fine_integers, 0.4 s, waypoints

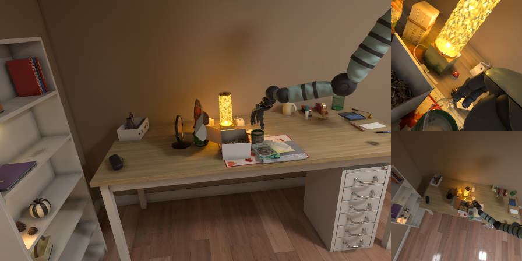R -74 576 879, 0 0 -100, 40 92 0, 77, tips 15 1 126, 25 92 126, 5 93 125, -15 90 122, -37 89 109. Base. Camera -1235 -179 1439, 62 69 -38, 71 -69 -9
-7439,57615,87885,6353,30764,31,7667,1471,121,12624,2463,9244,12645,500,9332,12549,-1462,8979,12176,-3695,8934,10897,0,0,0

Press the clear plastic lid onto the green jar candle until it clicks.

-7692,57207,85770,6294,30484,1735,6191,1596,1844,12734,2366,8271,12725,500,8484,12534,-1469,8961,12176,-3717,8929,10911,13,-1,-1
